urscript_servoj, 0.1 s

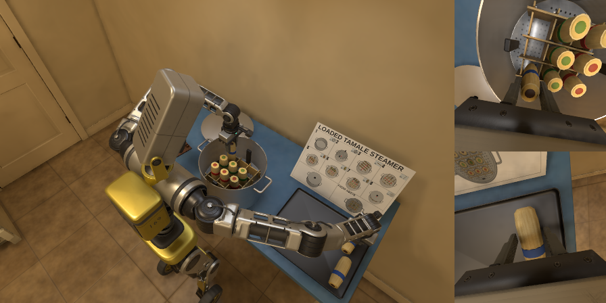R joints 87 65 -121 46 -59 55 151, 470 -605 31, 21 1 -98, 4 -100 0, 54. L joints 111 14 -109 97 108 -75 -12, 410 8 187, 2 0 -100, -100 -1 -2, 36. Torso joints 473. Base. Camera -181 -513 1109, 47 43 -77, 66 -75 -2
servoj([1.5194, 1.1314, -2.1170, 0.8051, -1.0340, 0.9560, 2.6283]) # right
rq_move(131) # right
servoj([1.9343, 0.2444, -1.8974, 1.6948, 1.8864, -1.3084, -0.2116]) # left
rq_move(172) # left
set_torso([0.473])
set_base([0.000, 0.000, 0.0000])

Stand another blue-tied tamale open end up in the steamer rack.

servoj([1.5201, 1.1321, -2.1171, 0.8059, -1.0344, 0.9552, 2.6295]) # right
rq_move(135) # right
servoj([1.8873, 0.2372, -1.9250, 1.7006, 1.8361, -1.2681, -0.1940]) # left
rq_move(180) # left
set_base([0.000, 0.000, -0.0002])
